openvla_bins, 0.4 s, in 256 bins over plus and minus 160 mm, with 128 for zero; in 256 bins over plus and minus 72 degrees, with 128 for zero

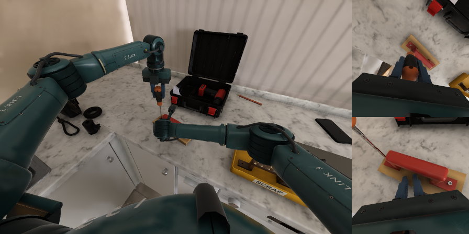R -35 59 649, 5 8 100, 100 7 -5, 14. L -80 -103 598, 0 74 67, 99 12 -12, 32. Base. Head 11 43. Camera 518, 0 -73 -68

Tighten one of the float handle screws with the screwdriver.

128 128 128 128 128 128 33 127 128 128 128 190 185 0 128 128 128 128 128
